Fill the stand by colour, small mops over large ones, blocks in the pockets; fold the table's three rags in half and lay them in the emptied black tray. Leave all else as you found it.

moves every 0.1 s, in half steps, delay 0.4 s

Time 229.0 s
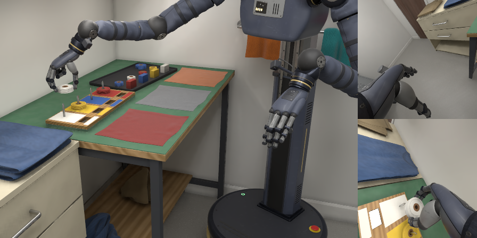C522 R398618607501600501407501465050t515512624i524577625m506577625r490543556l478542551e479575671 L573621516500600500570500572096t515512623i521394624m504394625r487393622l472396602e657603567

hold
hold
hold
hold
R498504501
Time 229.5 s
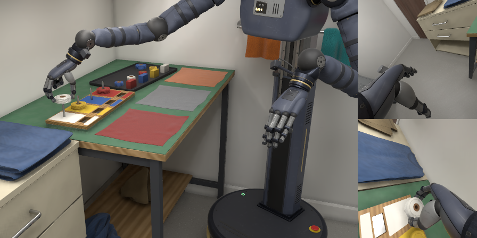C522 R397626603501600500407501463050t515512624i524577625m506577625r490543556l478542551e480576666 L573621516500600500570500572096t515512623i521394624m504394625r487393622l472396602e657603567

R496510499
R498512499
R500512500
R500512500
R500514500
R500516500
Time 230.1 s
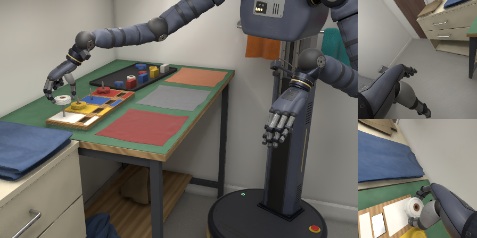C522 R397627603501600500407501463050t515512624i524577625m506577625r490543556l478542551e480575665 L573621516500600500570500572096t515512623i521394624m504394625r487393622l472396602e657603567

R500518500
R500522500
R502528501
R502532499
R500530500
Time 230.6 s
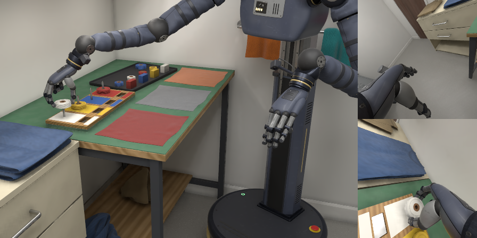C522 R397631603501600500407501463050t515512624i524577625m506577625r490543556l478542551e481576663 L573621516500600500570500572096t515512623i521394624m504394625r487393622l472396602e657603567

R500522500501500502500t502524496
R500516500
hold
R500502500
hold
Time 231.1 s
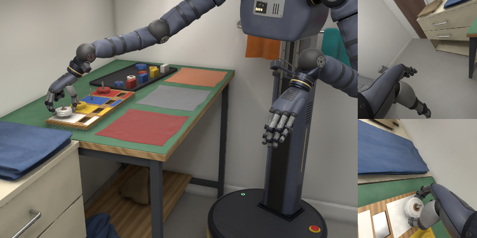C522 R397638603501600500407501463050t515512624i524577625m506577625r490543556l478542551e482577661 L573621516500600500570500572096t515512623i521394624m504394625r487393622l472396602e657603567

hold
Rt501518498i499493499m500490498
Rt500506500i500497500m500497500
Rt500499500i500501500m500501500
Rt500498500i500502500m500502500
Rt500497500i500503500m500503500
Rt500496500i500504500m500504500
Rt500493500i500510500m500510500r500498504l500499501
Rt500496500r500499503l500498505
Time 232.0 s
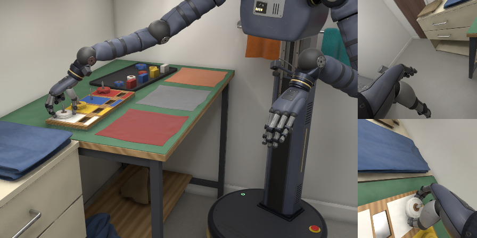C522 R397640603500600500407500463054t515509624i524579626m506579625r490543556l478542551e482577660 L573621516500600500570500572096t515512623i521394624m504394625r487393622l472396602e657603567

Rt500499500r500498507l500499504
Rr500500504l500499503
Rr500500504l500500502
Rr500500502
Rr500500502l501500502
hold
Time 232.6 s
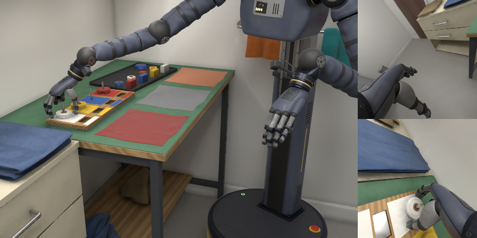C522 R397640603500600500407500463070t515504625i524589626m506589625r490541561l478540555e482577660 L573621516500600500570500572096t515512623i521394624m504394625r487393622l472396602e657603567

Rr500499501l500500502
R500496500r500499501l500500502
R500484500
R500468500r500500501
R500446500
R501430504e485488527
R503422512
